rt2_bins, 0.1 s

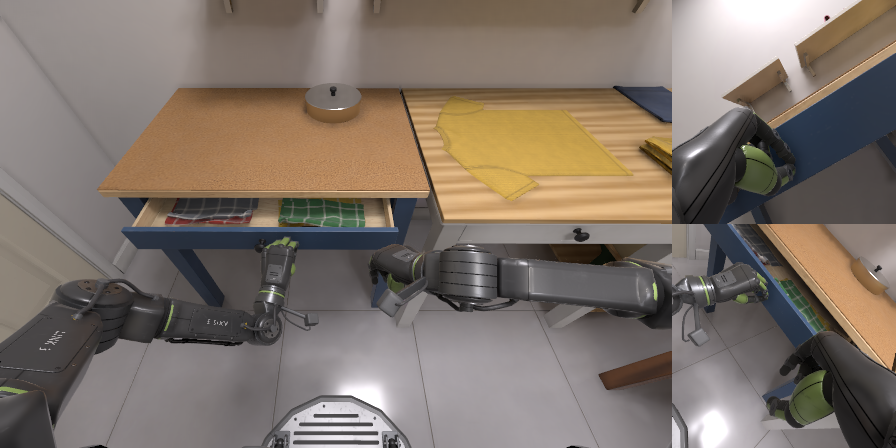R 354 -90 803, -4 7 -100, 89 46 0, 18, tips 15 24 124, 15 70 125, 6 43 74, -10 40 66, -22 39 60. L 524 109 711, 87 -15 -46, -46 4 -89, 0, tips 13 -37 123, 19 -47 123, 6 -44 69, -10 -41 61, -22 -40 55. Base. Head 0 50. Camera 97 0 1309, 64 0 -77, 0 -100 0

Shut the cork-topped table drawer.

0 128 128 128 128 128 128 208 128 128 128 128 128 128 128 128 128 128 128 128 128 128 128 135 128 128 128 125 129 255 128 128 128 128 128 128 128 128 128 128 128 128 128 128 128 128 128 128 128 128
